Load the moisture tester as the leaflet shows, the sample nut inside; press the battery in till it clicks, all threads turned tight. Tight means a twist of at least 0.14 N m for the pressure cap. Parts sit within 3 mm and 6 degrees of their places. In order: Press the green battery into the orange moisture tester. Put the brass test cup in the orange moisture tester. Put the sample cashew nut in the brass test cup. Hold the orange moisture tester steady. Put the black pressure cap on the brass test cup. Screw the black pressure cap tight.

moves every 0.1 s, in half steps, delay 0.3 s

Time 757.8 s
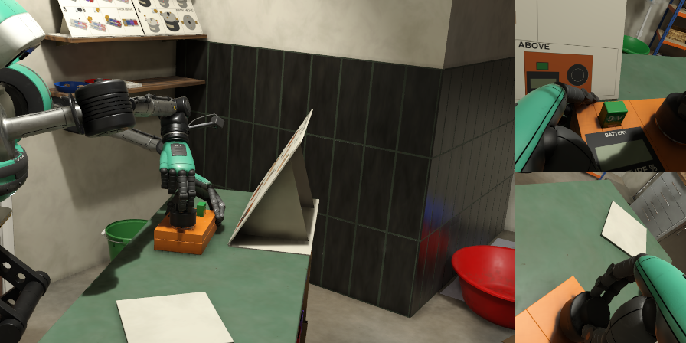C516 R465618593500600498531498405032t515524624i524571625m506572626r490543556l478541551e435558539 L469634618491564424401502513096t516515621i522392623m504395626r488395622l472402606e375593697

R497500498502396501500r500497504l500500502
R498498499502396501500r500498503l500500502
R498498499502394501500r500499503e491506399
R498498499502394501500
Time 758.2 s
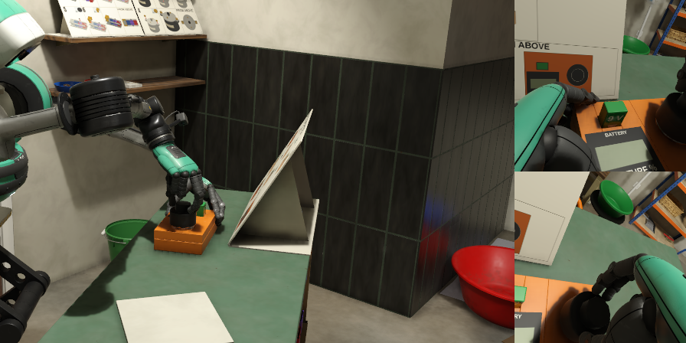C516 R465619593500600499587500451045t515516624i524576625m506577625r490541561l479539555e437554522 L469634618491564424401502513096t516515621i522392623m504395626r488395622l472402606e375593697

R498498499502396501500r500500502l500500502e484518414
R501498498503398499500r500501501
R501500498504404501500r500501501
R501500498503412502500r500501501l501500501
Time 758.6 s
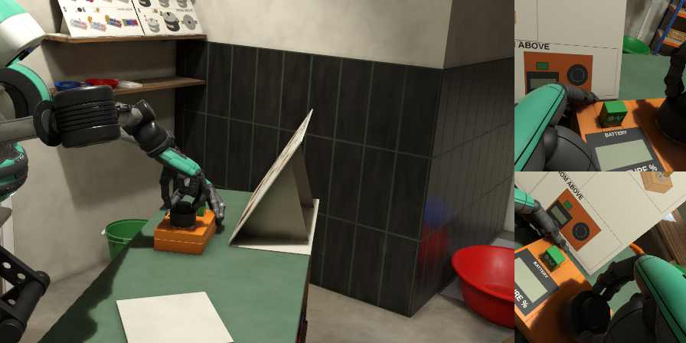C516 R465618593500600499596501529044t515517624i524576625m506577625r490539564l478539557e435555501 L469634618491564424401502513096t516515621i522392623m504395626r488395622l472402606e375593697

R503498499502416501500 Li496521505m502514501r501509502
R503498499502418501500
R503500499502416501500e515564517
R502500501501408503500
